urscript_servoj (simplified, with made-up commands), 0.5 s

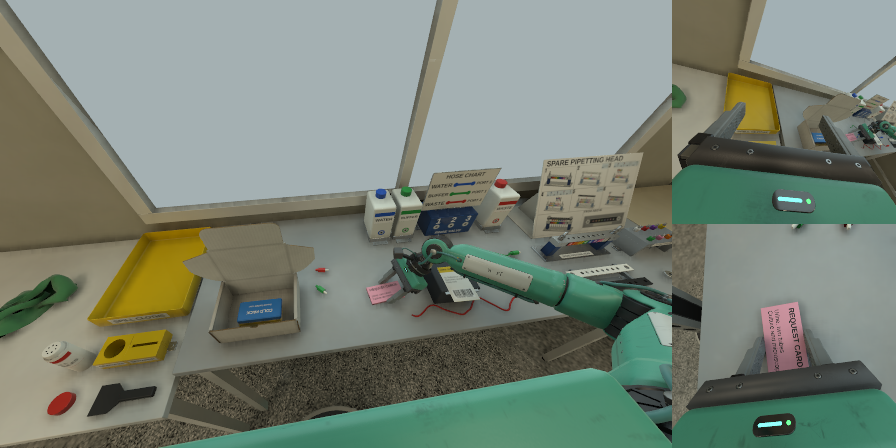R joints 38 59 -62 108 -88 60 -63, 471 -222 16, -6 58 -81, 99 11 0, 57. L joints -30 40 78 119 -72 80 -16, 338 590 353, 86 -37 -34, -28 -91 31, 110. Torso joints 747. Base. Head -8 44. Camera 133 -11 662, 71 -10 -70, -14 -99 0
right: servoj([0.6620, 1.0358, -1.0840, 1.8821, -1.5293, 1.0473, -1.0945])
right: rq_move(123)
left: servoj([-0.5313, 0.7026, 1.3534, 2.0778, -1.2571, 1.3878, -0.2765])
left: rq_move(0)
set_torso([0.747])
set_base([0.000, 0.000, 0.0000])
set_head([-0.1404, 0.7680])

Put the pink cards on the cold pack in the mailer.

right: servoj([0.6747, 1.0383, -1.0801, 1.8970, -1.5332, 1.0598, -1.0761])
right: rq_move(142)
set_base([0.000, 0.000, 0.0001])
